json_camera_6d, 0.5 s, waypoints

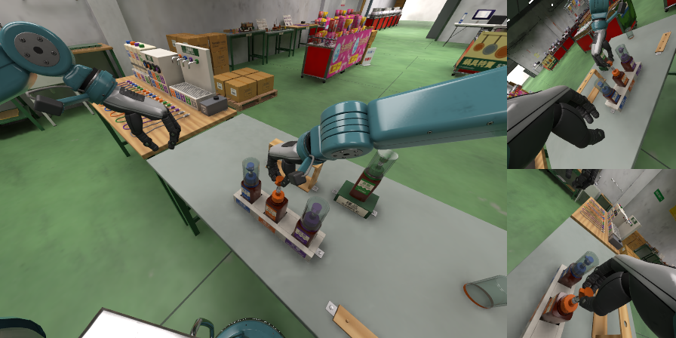R 70 26 448, 1 70 71, -53 -60 60, 13, tips 15 32 124, 24 59 126, 7 60 125. L -226 -62 420, 0 71 70, -92 27 -28, 22, tips 15 -28 124, 24 -65 125, 6 -65 126. Base. Head 12 45. Camera 1344, 0 -71 -70
{"right": {"position": [0.070, 0.026, 0.448], "rotation": [-0.845, 0.389, -0.367, -0.534, -0.596, 0.599], "gripper": 0.013, "thumb": [0.015, 0.032, 0.124], "index": [0.024, 0.059, 0.126], "middle": [0.007, 0.060, 0.125]}, "left": {"position": [-0.226, -0.062, 0.420], "rotation": [0.387, 0.646, -0.658, -0.922, 0.272, -0.275], "gripper": 0.022, "thumb": [0.015, -0.028, 0.124], "index": [0.024, -0.065, 0.125], "middle": [0.006, -0.065, 0.126]}, "base": [0.000, 0.000, 0.000], "head": [0.210, 0.778]}

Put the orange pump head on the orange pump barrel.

{"right": {"position": [0.072, 0.034, 0.456], "rotation": [-0.849, 0.389, -0.356, -0.527, -0.596, 0.606], "gripper": 0.000, "thumb": [0.017, 0.052, 0.117], "index": [0.022, 0.047, 0.122], "middle": [0.006, 0.052, 0.121]}, "left": {"position": [-0.226, -0.062, 0.420], "rotation": [0.387, 0.646, -0.658, -0.922, 0.272, -0.276], "gripper": 0.022, "thumb": [0.015, -0.028, 0.124], "index": [0.024, -0.065, 0.125], "middle": [0.006, -0.065, 0.126]}, "base": [0.000, 0.000, 0.000], "head": [0.210, 0.778]}
